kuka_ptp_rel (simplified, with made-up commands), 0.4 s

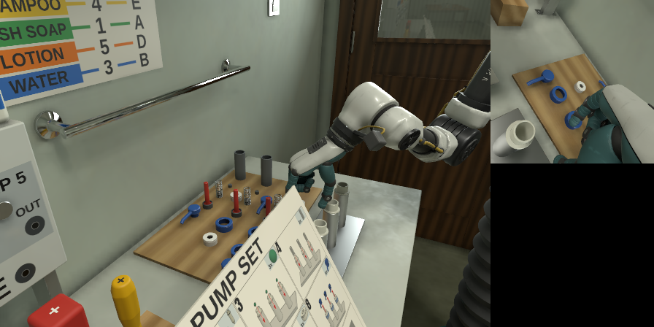R joints 5 15 112 -8 -87 38, 441 -355 138, 0 0 -100, 80 -61 0, 25, tips 15 19 124, 15 74 125, 6 43 74, -10 40 66, -22 39 59. Torso joints 374. Base. Camera 891 59 515, -53 -73 -43, -81 59 -3

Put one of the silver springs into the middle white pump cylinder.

PTP_REL {A1 -10.80, A2 20.92, A3 -0.31, A4 15.50, A5 10.27, A6 12.37}
GRIP(24.8)
